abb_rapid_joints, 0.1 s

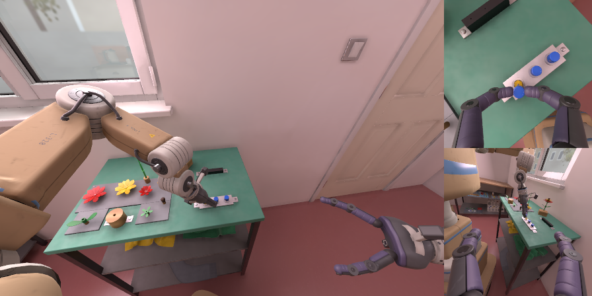R joints 38 49 -25 100 -71 38 115, 356 -155 168, -8 97 -21, 97 12 19, 126, tips 0 -74 146, 0 74 147. L joints 105 31 -118 127 -64 -29 -95, 398 214 31, 41 -5 -91, -11 -99 0, 14, tips 0 17 130, 0 -14 130. Torso joints 406. Base. Camera 112 30 530, 75 29 -60, 36 -93 0
T_ROB_R: MoveAbsJ [38.2,49.1,-25.2,100.0,-71.2,38.0,115.4], vmax, fine, tool0;
T_ROB_R: g_MoveTo 126.1;
T_ROB_R: Set_thumb [0.0,-74.4,146.1];
T_ROB_R: Set_index [0.0,73.6,146.7];
T_ROB_L: MoveAbsJ [104.6,31.2,-118.2,126.8,-64.3,-29.2,-94.6], vmax, fine, tool0;
T_ROB_L: g_MoveTo 14.2;
T_ROB_L: Set_thumb [0.0,17.2,129.7];
T_ROB_L: Set_index [0.0,-13.7,130.5];
Set_torso [406.4];
Set_base [0.0,0.0,0.0];

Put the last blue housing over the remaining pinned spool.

T_ROB_L: MoveAbsJ [103.9,31.4,-118.0,124.4,-63.1,-28.7,-97.5], vmax, fine, tool0;
T_ROB_L: g_MoveTo 0.0;
T_ROB_L: Set_thumb [0.0,14.3,129.0];
T_ROB_L: Set_index [0.0,-9.9,128.6];
Set_base [-0.3,0.1,0.0];
